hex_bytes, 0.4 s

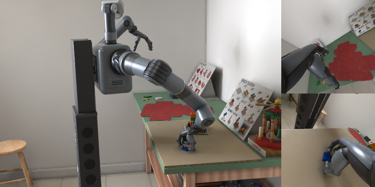R 207 620 1560, -2 100 4, -55 -4 83, 15, tips 18 23 107, 26 66 109, 6 44 71, -13 41 63. L 9 182 2346, 0 100 0, -96 0 -27, 96, tips 17 13 122, 29 -106 123, 6 -107 125, -18 -107 121. Base. Camera 629, -1 21 98, 100 3 0

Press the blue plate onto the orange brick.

8068097B3800800800DDA8008008008008008008008007EC7FF8007E1800800800800800800000800800800800800800800800800800800800800800800
